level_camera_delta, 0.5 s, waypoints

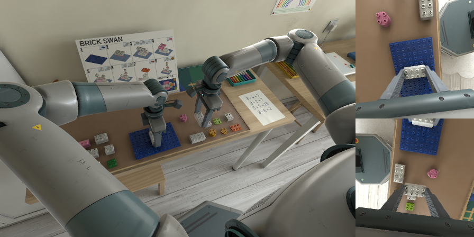R 154 639 489, 0 100 0, -37 0 93, 62. L -41 676 405, 0 100 0, 37 0 -93, 62. Camera 713, 7 80 60, 100 -8 0

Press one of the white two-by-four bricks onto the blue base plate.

R500500500500500500489 L500499500500500500510
